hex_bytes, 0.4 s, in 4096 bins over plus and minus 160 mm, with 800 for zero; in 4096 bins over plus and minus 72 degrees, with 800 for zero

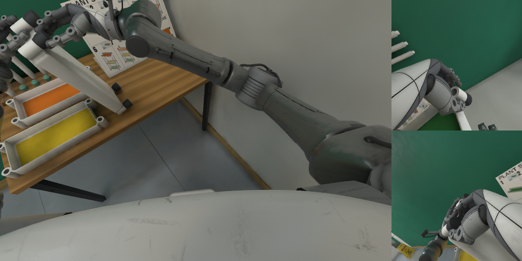R -352 243 386, -78 17 -61, -62 -8 78, 26, tips 15 28 134, 26 71 135, 7 70 135, -12 47 60. L -466 256 445, 76 -29 58, 63 11 -77, 34, tips 14 -25 134, 26 -74 136, 6 -76 135, -11 -44 71. Base. Head -6 61. Camera 589, 0 88 48, 100 0 0

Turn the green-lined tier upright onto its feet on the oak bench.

800800800800800800E4B8008008008008008008008008008008008007FB80B7FE80580B7F7EA78097C680080086D7FB800850800800800800800800800800800
